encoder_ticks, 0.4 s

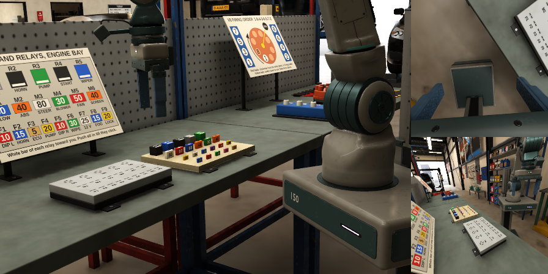R joints -8 9 -24 109 4 63 -18, 469 -101 1093, 0 0 -100, 0 -100 0, 110. Torso joints 524. Base. Camera 713 858 1247, -34 -92 -22, -94 35 -4
1955,2153,1769,3289,2097,2760,1843,110,524,0,0,2048

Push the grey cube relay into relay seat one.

1956,2154,1769,3288,2097,2760,1841,110,524,0,0,1893
